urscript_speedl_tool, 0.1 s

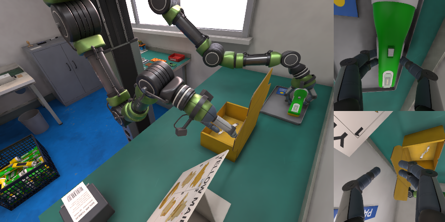R 121 344 315, 64 77 4, -43 31 85, 40, tips 0 -29 145, 12 28 146, -12 28 146. L 609 566 667, 11 99 -9, 76 -14 -64, 44, tips 0 30 144, 12 -31 147, -12 -31 147. Base. Camera 602, -8 63 77, 99 12 0

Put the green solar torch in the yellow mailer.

speedl(in_tool([0.000, 0.000, 0.000, 0.00, 0.00, 0.00]), a=5) # right
rq_move(174) # right
set_thumb([0.000, 0.000, 0.000]) # right
set_index([0.000, 0.000, 0.000]) # right
set_middle([0.000, 0.000, 0.000]) # right
speedl(in_tool([0.001, 0.010, -0.069, 0.00, 0.00, 0.00]), a=5) # left
rq_move(197) # left
set_thumb([0.000, 0.000, 0.000]) # left
set_index([0.000, 0.000, 0.000]) # left
set_middle([0.000, 0.000, 0.000]) # left
set_base([0.000, 0.000, 0.00])
